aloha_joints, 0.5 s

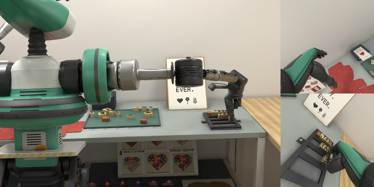R joints 87 100 -93 62 129 -45 -55, 387 -739 32, 3 -8 -100, 100 -1 3, 12, tips 15 28 124, 15 65 126, 6 45 63, -10 42 56, -22 42 51. L joints 115 15 -55 73 58 -108 46, 587 50 401, 0 0 -100, -100 0 0, 96, tips 15 12 123, 21 -106 124, 4 -106 125, -13 -107 122, -28 -104 102. Torso joints 185. Base. Camera -1196 -367 551, 97 2 -25, 1 -100 -4
[2.006, 0.265, -0.955, 1.274, 1.020, -1.885, 0.796, 1.00, 0.015, 0.012, 0.123, 0.021, -0.106, 0.124, 0.004, -0.106, 0.125, -0.013, -0.107, 0.122, -0.028, -0.104, 0.102, 1.511, 1.739, -1.624, 1.087, 2.250, -0.785, -0.956, 0.13, 0.015, 0.028, 0.124, 0.015, 0.065, 0.126, 0.006, 0.045, 0.063, -0.010, 0.042, 0.056, -0.022, 0.042, 0.051, 0.185, 0.000, 0.000, 0.000]

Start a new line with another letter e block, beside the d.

[2.006, 0.265, -0.955, 1.275, 1.020, -1.885, 0.796, 1.00, 0.015, 0.012, 0.123, 0.021, -0.106, 0.124, 0.004, -0.106, 0.125, -0.013, -0.107, 0.122, -0.028, -0.104, 0.102, 1.510, 1.756, -1.601, 1.107, 2.225, -0.799, -0.936, 0.24, 0.015, 0.020, 0.124, 0.015, 0.074, 0.126, 0.006, 0.044, 0.067, -0.010, 0.042, 0.059, -0.021, 0.040, 0.053, 0.185, 0.000, 0.000, 0.000]
